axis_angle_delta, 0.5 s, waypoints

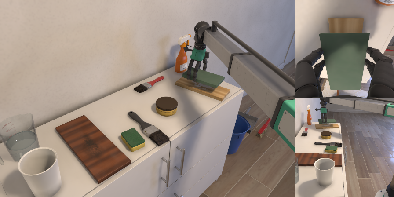R 253 -992 86, 0 -1 -100, -54 -84 1, 103, tips 18 -59 148, 18 60 148, -18 59 148, -18 -60 148. Camera 471 187 708, 3 -83 -56, -100 -4 0

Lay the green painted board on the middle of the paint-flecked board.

position: -0.4 -0.2 0.0; rotation: -0.10 0.09 -0.99 1.0; gripper: 8.8; thumb: 0.0 3.8 -0.2; index: 0.0 -6.0 -0.9; middle: 0.0 -6.0 -0.9; ring: 0.0 5.9 -0.9
